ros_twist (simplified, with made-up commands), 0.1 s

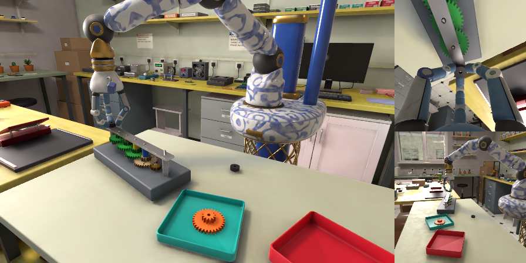R 557 -287 109, -1 1 -100, 56 -83 -1, 20, tips 0 -18 146, 16 10 146, -16 9 146. Camera 945 296 327, -77 -53 -36, -57 82 1

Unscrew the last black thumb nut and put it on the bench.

twist: {linear: {x: 0.000, y: 0.000, z: 0.000}, angular: {x: -0.02, y: 0.00, z: 2.00}}
gripper: {position: 0.005}
thumb: {thumb_x: 0.000, thumb_y: 0.000, thumb_z: 0.000}
index: {index_x: 0.000, index_y: 0.000, index_z: 0.000}
middle: {middle_x: 0.000, middle_y: 0.000, middle_z: 0.000}
